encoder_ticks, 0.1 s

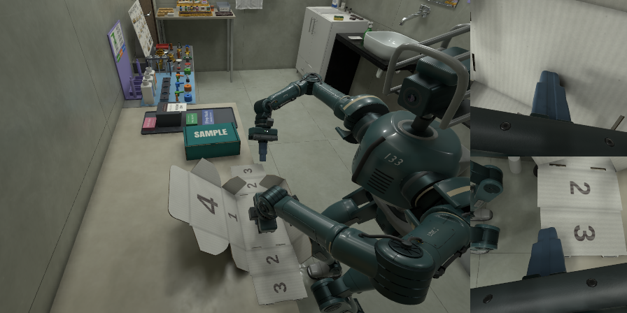R joints 83 82 -87 116 -57 59 -82, 394 -239 846, 11 68 -73, 95 15 28, 0. L joints 108 28 -116 98 -66 51 -121, 468 31 815, 3 -37 -93, 1 93 -37, 0. Torso joints 247. Base. Camera 637 527 1525, -13 -75 -65, -99 15 2
2989,2977,1061,3368,1397,2724,1120,0,3273,2365,731,3164,1294,2628,673,0,247,0,0,2048

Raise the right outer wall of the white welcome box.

2980,3012,1064,3346,1413,2756,1139,0,3262,2361,726,3160,1292,2623,671,0,246,0,0,2048
